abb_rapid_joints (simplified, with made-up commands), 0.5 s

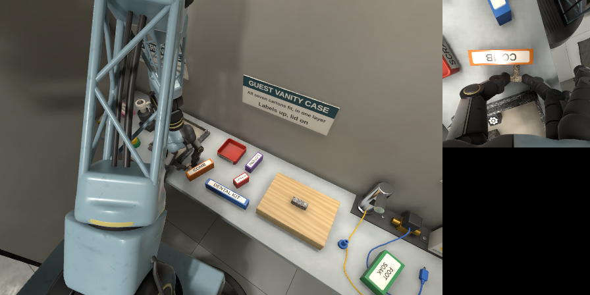R joints -7 41 24 124 143 -36 95, 492 184 25, -14 -18 -97, -82 58 1, 21, tips 0 -24 175, 30 115 164, 0 20 177, -30 113 166. Torso joints 552. Camera 102 -169 745, 55 29 -78, 41 -91 -5
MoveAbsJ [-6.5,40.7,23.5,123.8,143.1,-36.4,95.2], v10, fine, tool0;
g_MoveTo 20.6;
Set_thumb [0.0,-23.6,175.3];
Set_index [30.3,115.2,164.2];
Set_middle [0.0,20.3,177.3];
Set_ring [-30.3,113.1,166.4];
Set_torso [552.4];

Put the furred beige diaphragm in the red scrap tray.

MoveAbsJ [-5.7,39.3,24.6,124.0,144.0,-37.6,94.3], v30, fine, tool0;
g_MoveTo 5.7;
Set_thumb [0.0,-16.0,172.6];
Set_index [30.3,99.9,174.0];
Set_middle [0.0,8.3,173.0];
Set_ring [-30.3,99.0,174.9];
